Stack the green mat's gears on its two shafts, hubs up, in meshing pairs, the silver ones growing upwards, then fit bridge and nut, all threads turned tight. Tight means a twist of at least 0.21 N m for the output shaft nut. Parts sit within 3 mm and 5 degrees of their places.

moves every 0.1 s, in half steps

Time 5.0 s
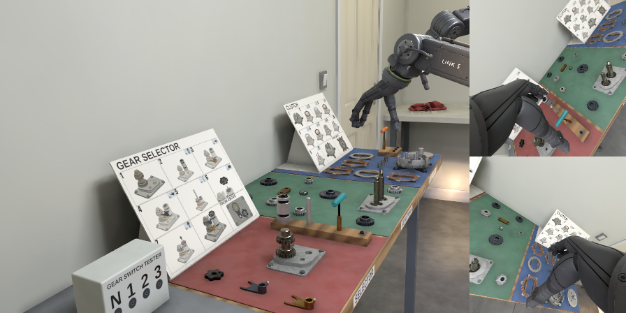C514 R637540607500600500435500576081t513490603i518589604m503590605r489590602l476588586e728492605 L584553522500600500565500424081t513510603i518411604m503410605r489410602l476412586e639532445

R503498499 L503498499
R503494499 L503494499
R503482499e498484499 L503482499e500484500
R504464501e498466499 L504464501e500466500
R504444501e498450499 L504444501e499450502
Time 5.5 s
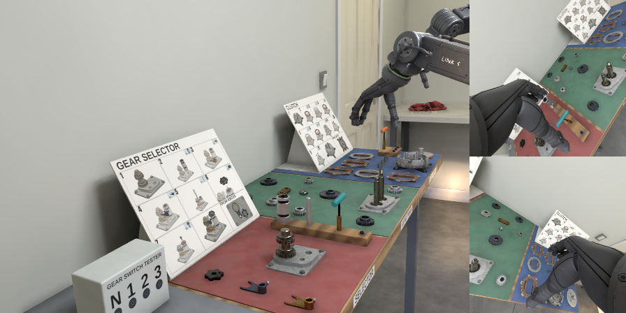C514 R637538607500600500435500576081t513490603i518589604m503590605r489590602l476588586e728490604 L584551521501600500565500424081t513510603i518411604m503410605r489410602l476412586e639530445

R506432499e498444499 L504432501e496442502
R506432499e498442499 L504430501e496442502
R503436499e497442501 L503436499e497442501
R503438499e497442501 L503438499e500442500
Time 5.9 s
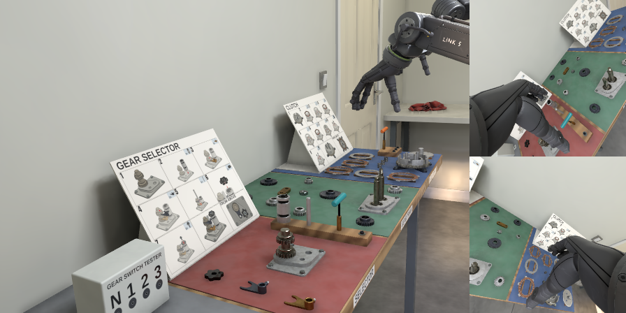C514 R638528607500600500435500576081t513490603i518589604m503590605r489590602l476588586e728481604 L584541522500600500565500424081t513510603i518411604m503410605r489410602l476412586e639521445

R503442499e497442501 L503440499e500442500
R504442501e498442499 L503440499e500442500
R504448501e498442499 L504446501e501444498
R504460501e497450501 L504460501e502450497
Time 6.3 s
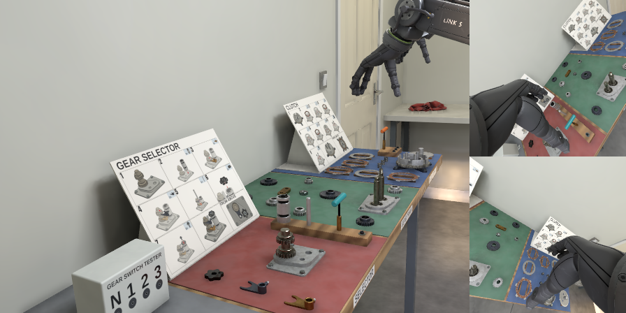C514 R637519607500600500435500576081t513490603i518589604m503590605r489590602l476588586e728472604 L584532522501600500565500424081t513510603i518411604m503410605r489410602l476412586e639512445

hold
hold
hold
hold
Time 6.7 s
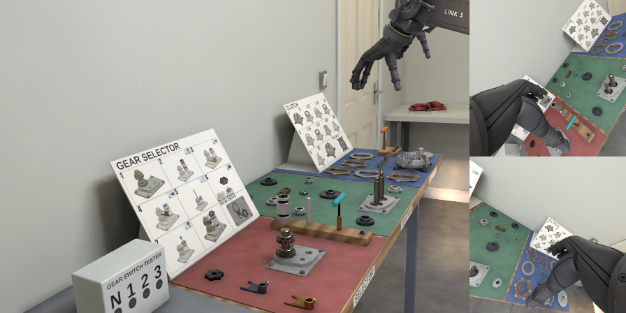C514 R637517607500600500435500576081t513490603i518589604m503590605r489590602l476588586e728468605 L584529522501600500565500424081t513510603i518411604m503410605r489410602l476412586e639508445

hold
hold
B501501501
B502505504
B505512509
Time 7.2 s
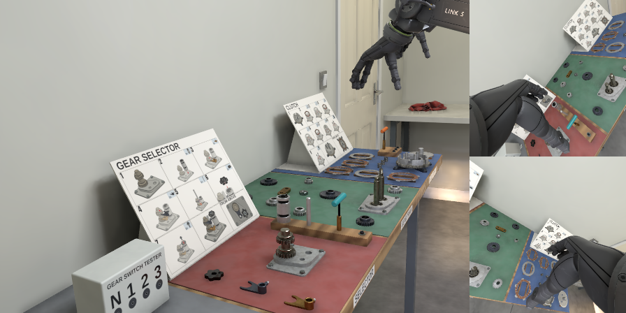C514 R636517606500600500435500576081t513490603i518589604m503590605r489590602l476588586e727468604 L584529521500600500566500424081t513510603i518411604m503410605r489410602l476412586e639508444

B509520514
B512526519
L493502496 B515532523
B517538528
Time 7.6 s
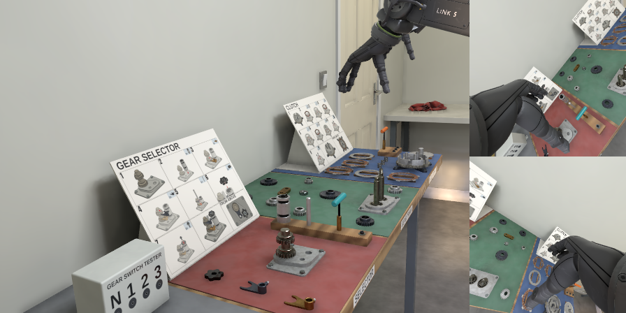C514 R619517597500600500430500572081t513490603i518589604m503590605r489590602l476588586e712468601 L572529508500600500570500428081t513510603i518411604m503410605r489410602l476412586e632508437

B519544532
B521549536
B523553538
B524557541
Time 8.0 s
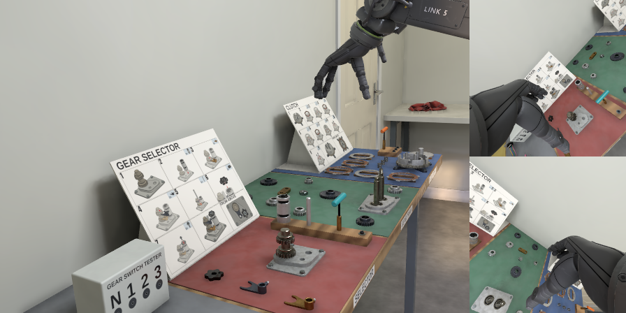C514 R591517578500600500423500564081t513490603i518589604m503590605r489590602l476588586e684468593 L553529485500600500577500436081t513510603i518411604m503410605r489410602l476412586e622508421

B525560543
B526562545
B526563546
B526564546
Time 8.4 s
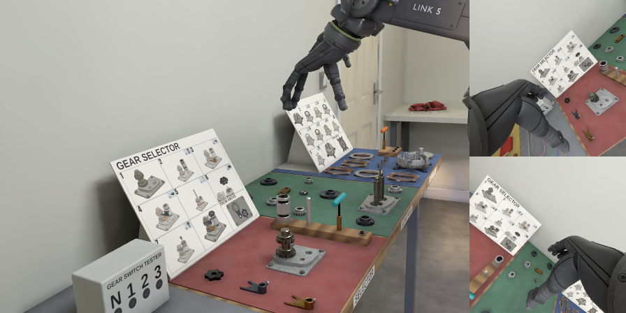C514 R559517551500600500415500553081t513490603i518589604m503590605r489590602l476588586e650468577 L533529453501600500585500447081t513510603i518411604m503410605r489410602l476412586e610508399

B527564546
B526562545
B525560544
B524558542
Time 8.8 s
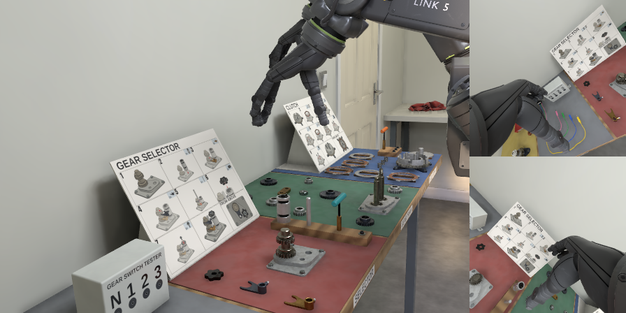C514 R534517523500600500410500543081t513490603i518589604m503590605r489590602l476588586e618468558 L520529423501600500590500457081t513510603i518411604m503410605r489410602l476412586e602508376

B524554540
B522550537
B520545533
B517540529
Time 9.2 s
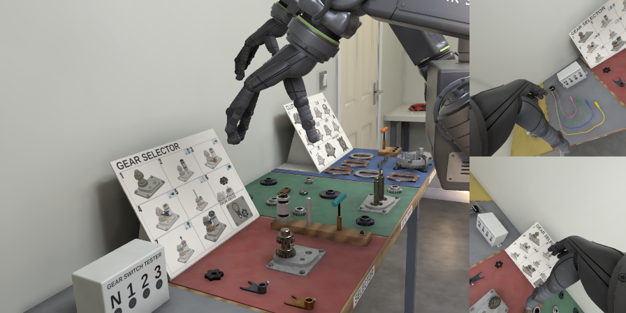C514 R513517495500600500406500533081t513490603i518589604m503590605r489590602l476588586e593468539 L510529394501600500594500467081t513510603i518411604m503410605r489410602l476412586e597508356

B515534525
B512528520
B510521515
B506514511
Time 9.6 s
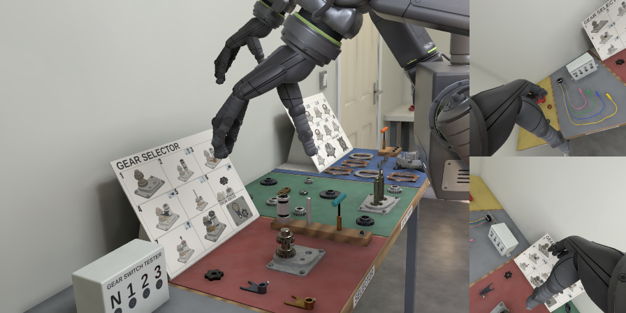C514 R503517477500600500404500527081t513490603i518589604m503590605r489590602l476588586e580468527 L506529376500600500596500473081t513510603i518411604m503410605r489410602l476412586e595508344

B503508506
hold
hold
hold
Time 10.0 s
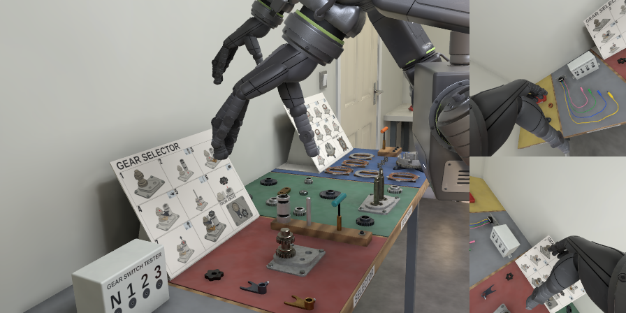C514 R502516476500600500404500526081t513490603i518589604m503590605r489590602l476588586e578468525 L507529375500600500597500474081t513510603i518411604m503410605r489410602l476412586e595508342

hold
hold
hold
hold
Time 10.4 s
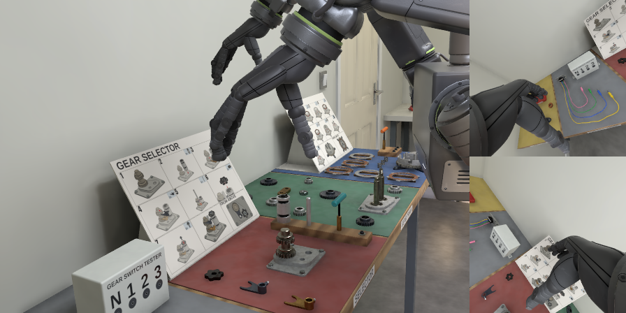C514 R502517475500600500404500526081t513490603i518589604m503590605r489590602l476588586e578468524 L506529374501600500597500474081t513510603i518411604m503410605r489410602l476412586e595508342

hold
hold
L503498502
Ri501500500r500491501l500498501
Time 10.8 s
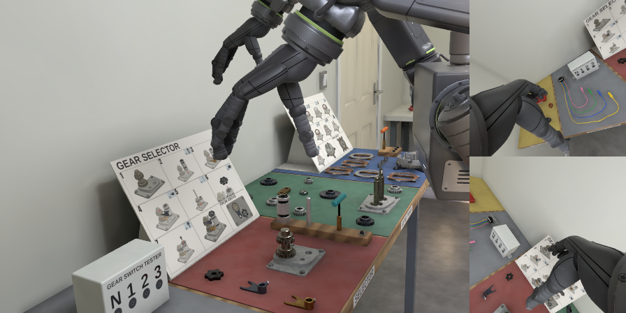C514 R502517475500600500404500526081t513490603i518589604m503590605r489590602l476588586e578468524 L506529375500600500597500474081t513510603i518411604m503410605r489410602l476412586e595508342

Rm501500500r500464495l502480506
Ri502500500m502500500r502446473l505455497
Rr502457456l506449473
Rl503468461
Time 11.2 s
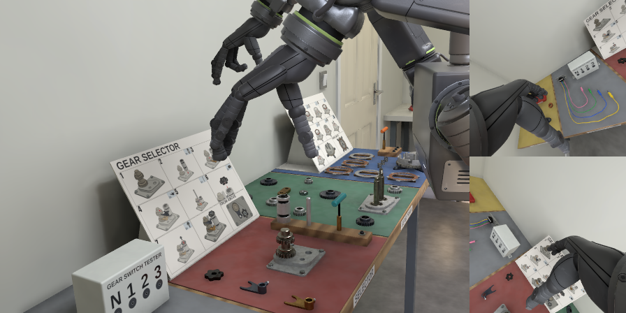C514 R502517475500600500404500526081t513490603i520589604m505590605r491534569l482535573e578468524 L506529375500600500597500474081t513510603i518411604m503410605r489410602l476412586e595508342

Rl502489471
Rl501499488
Ri500499500r500500496l501500495
R509508516t500506501i500491501m500494500l500501496
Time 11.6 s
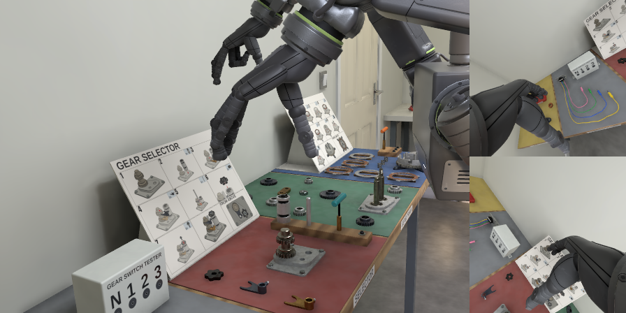C514 R502517475500600500404500526081t513490603i520588605m505589605r491533557l482532552e578468524 L506529375500600500597500474081t513510603i518411604m503410605r489410602l476412586e595508342

R517520540t500511501i500486501m500488500e502506544
R529538572500498500500t500511501i500486501m500488500e510510579
R538554602t500512500i500488500m500488500e521514601
R543564623t500512500i500490500m500488500e533518613
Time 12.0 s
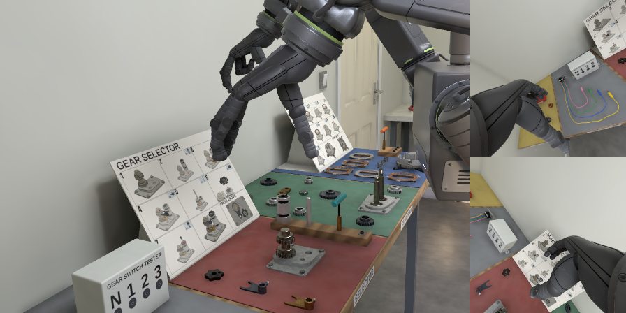C514 R506523486500600500403500526056t513504605i520570606m505574605r491533556l482533550e580469534 L506529374500600500597500474081t513510603i518411604m503410605r489410602l476412586e595508342

R547570630500496500500t500511500i500497500m500489500e534534626
R549572632t500506500i500497500m500495500e535546632
R550574630t499500500i500499500m500499500e533566638
R549574632501498498500t500510499i500493499m500496499r500501498l500500499
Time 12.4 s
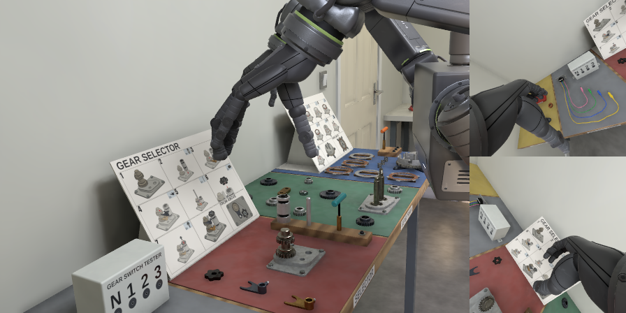C514 R513534506500600500403500524043t512511605i520566606m505567605r491533556l482533550e586475554 L506529375500600500597500474081t513510603i518411604m503410605r489410602l476412586e595508342

R551574633501498498500t500502500i500499500m500499500r500500499l501500500
R550574634501496498500t501511499i500495499m500494499r500500499l500500499e559594624
R551574633t500497500i500502500m500501500r500500501l500500501
R549574632500496500500
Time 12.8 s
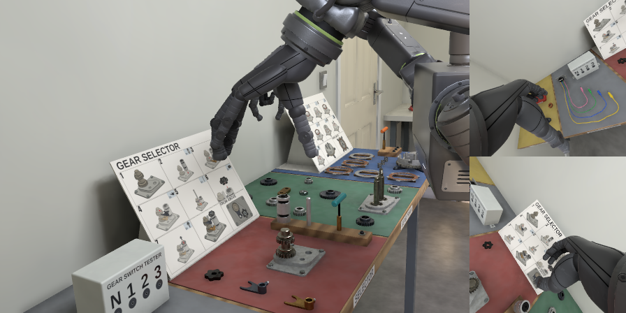C514 R519544524500600500403500523032t513519604i520563605m505563605r491534555l482533550e594488574 L506529375500600500597500474081t513510603i518411604m503410605r489410602l476412586e595508342

R549574632e584624597
R549574632e592634586
R549574632501498498500e596644572
R548574633
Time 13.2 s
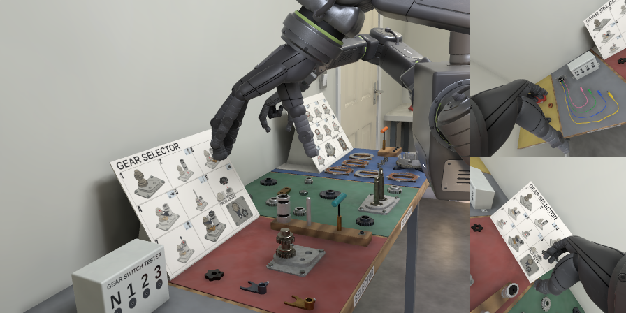C514 R527557547500600499402500521039t512513604i520565605m505566605r491534556l482533550e608508588 L506529375500600500597500474081t513510603i518411604m503410605r489410602l476412586e595508342

R550574634503498499500
R550574634502498501500
R549574632
R549574632500498500500
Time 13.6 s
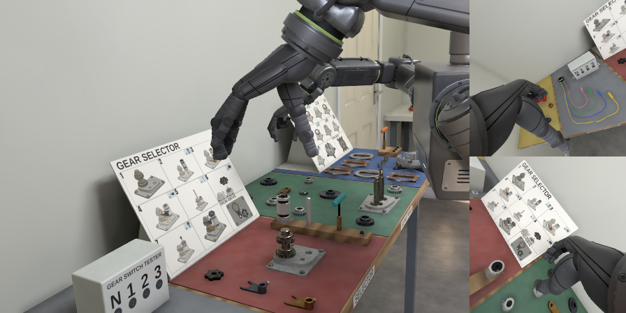C514 R534568567499600499402500520039t512513604i520565605m505566605r491534556l482533550e625528592 L506529375500600500597500474081t513510603i518411604m503410605r489410602l476412586e595508342

R549574632501496498500
R549574632
R548574633
R549574632503498499500
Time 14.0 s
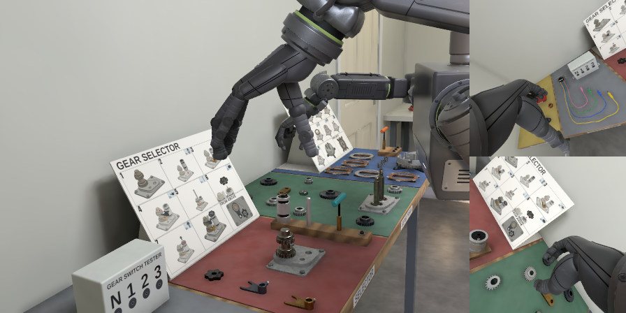C514 R541580588500600499402500518039t512513604i520565605m505566605r491534556l482533550e637540590 L506529375500600500597500474081t513510603i518411604m503410605r489410602l476412586e595508342

R549574632502498501500e542520485
R549574632502498501500e531504490
R550572634502498501500e516502494
R548572633502498501500e506492499
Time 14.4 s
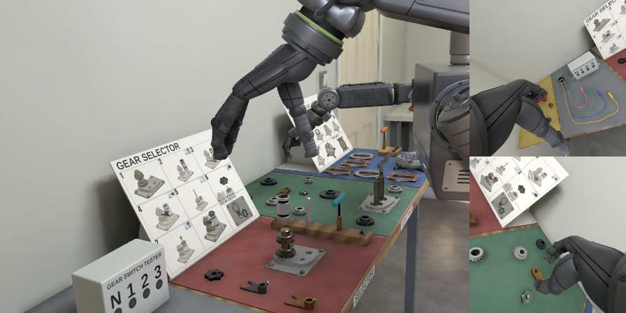C514 R547590606500600499401500516039t512513604i520565605m505566605r491534556l482533550e643543588 L506529375500600500597500474081t513510603i518411604m503410605r489410602l476412586e595508342

R548572633503498499500e489486505
R546574632503496499500e473476511
R546574632e454472518
R546578629e435474522
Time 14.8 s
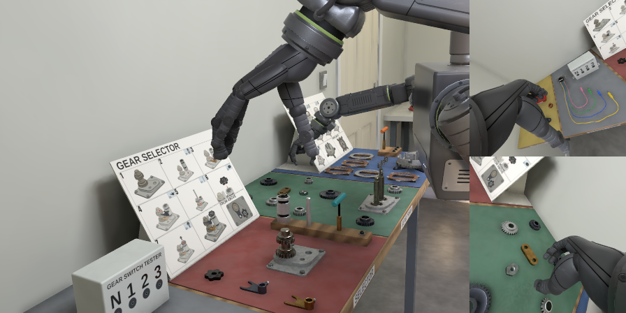C514 R556603629500600498401500514039t512513604i520565605m505566605r491534556l482533550e640540589 L506529375500600500597500474081t513510603i518411604m503410605r489410602l476412586e595508342

R544584625503498499500e409478521
R538586609e400496520 Le500498500
R527584585e400516513
R514568555503500502500
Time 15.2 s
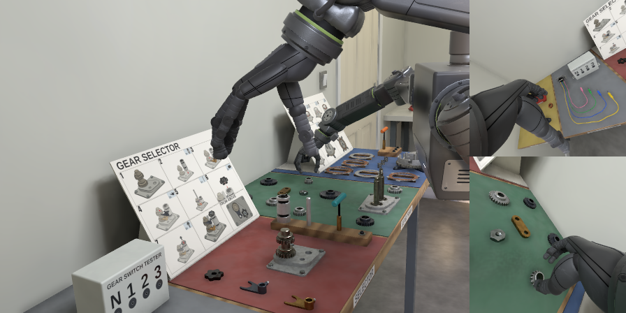C514 R562616645501600499401501513039t512513604i520565605m505566605r491534556l482533550e626538592 L506529375500600500597500474081t513510603i518411604m503410605r489410602l476412586e595508342

R505546525503500502500
hold
hold
hold
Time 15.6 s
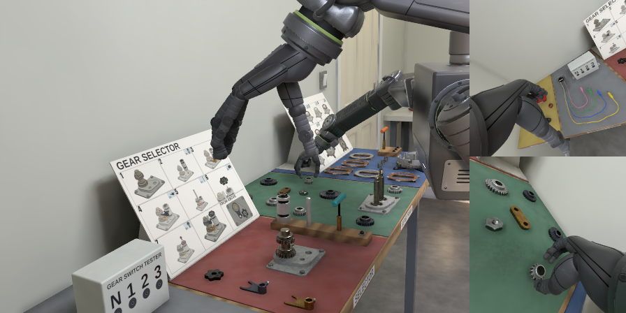C514 R562620647500600500401500513039t512513604i520565605m505566605r491534556l482533550e621541593 L506529375500600500597500474081t513510603i518411604m503410605r489410602l476412586e595508342

R501500498
hold
hold
hold
hold
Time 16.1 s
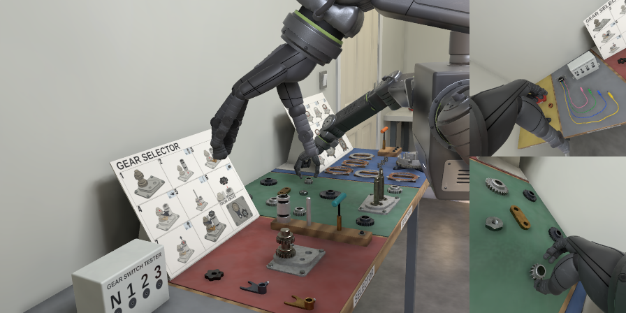C514 R562620647500600500401500513039t512513604i520565605m505566605r491534556l482533550e620541593 L506529375500600500597500474081t513510603i518411604m503410605r489410602l476412586e595508342

hold
R504496498
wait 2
R502498497
hold
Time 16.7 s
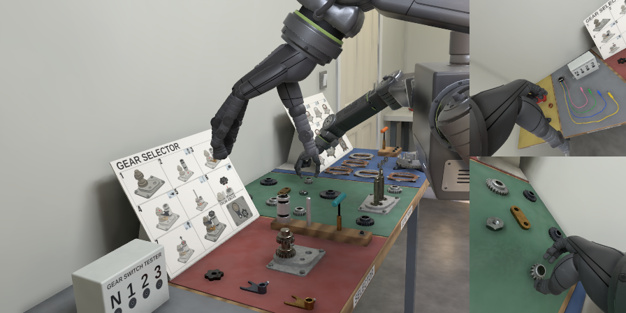C514 R562620647500600500401500513039t512513604i520565605m505566605r491534556l482533550e621541593 L506529375500600500597500474081t513510603i518411604m503410605r489410602l476412586e595508342

hold
hold
R501514498t500503500i500497500m500497500
R499528497t500506500i500498500m500498500r500500499l501500499
R499536497500498500500t501518497i499492499m500492499r500500498l501500498
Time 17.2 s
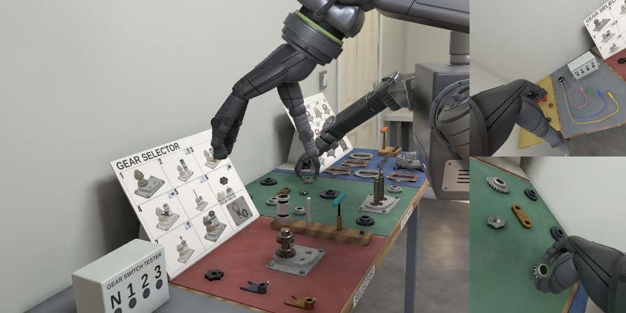C514 R562623647500600500401500513033t513517604i520563605m505563605r491534555l482533550e620542593 L506529375500600500597500474081t513510603i518411604m503410605r489410602l476412586e595508342

R501532498t500503500i500498500m500499500r500500499l501500500
R501522498t500496500i500501500r500500501
R501514498500500500500t500492501m500502501r500500501l500500501
Rt500493501
